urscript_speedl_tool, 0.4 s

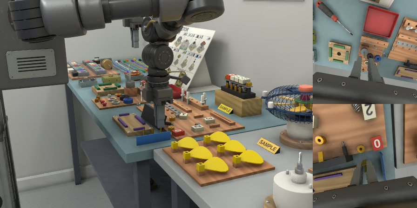R -3 383 1094, 0 100 0, 37 0 -93, 11. L -95 200 1569, 0 100 0, 37 0 -93, 17. Base. Camera 1274, -1 28 96, 100 3 0

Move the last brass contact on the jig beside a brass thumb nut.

speedl(in_tool([-0.001, -0.001, 0.022, 0.00, 0.00, 0.00]), a=5) # right
rq_move(255) # right
speedl(in_tool([0.000, 0.000, 0.000, 0.00, 0.00, 0.00]), a=5) # left
rq_move(216) # left
set_base([0.000, 0.000, 0.000])
